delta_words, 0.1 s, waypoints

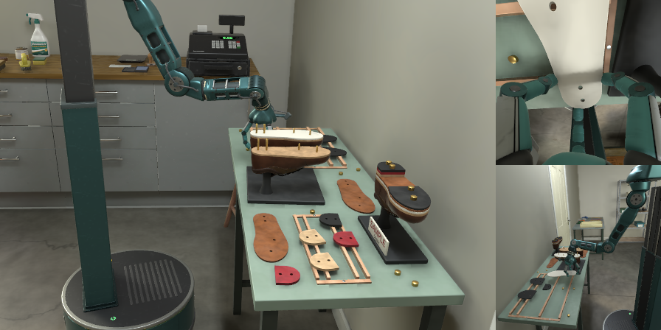R 67 592 1606, -3 100 -1, -49 -2 -87, 72, tips 0 -44 152, 41 24 152, -36 21 151. Base. Camera 657, 1 39 92, 100 -3 0

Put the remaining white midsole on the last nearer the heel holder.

R right 4 up 67 near 1 tipaway 0 close 14t500515497i476485493m517493496
